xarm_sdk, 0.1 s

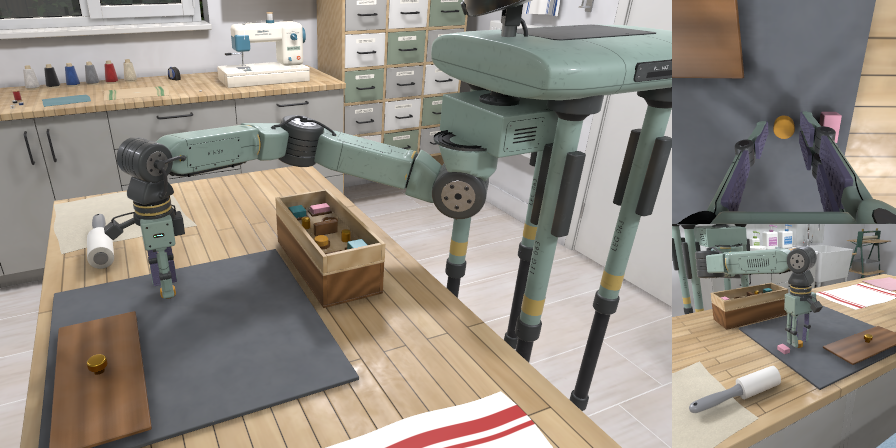R 842 -59 39, 0 0 -100, 0 -100 0, 40. Base. Camera 871 841 585, -35 -82 -45, -92 39 0
arm.set_servo_cartesian([842.2, -59.1, 38.7, -180.0, -0.2, 0.2])
arm.set_gripper_position(284)
base.move(0.0, 0.0, 0.0)

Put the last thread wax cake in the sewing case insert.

arm.set_servo_cartesian([842.0, -59.3, 33.8, -180.1, -0.4, 0.2])
base.move(-0.2, 0.1, 0.0)
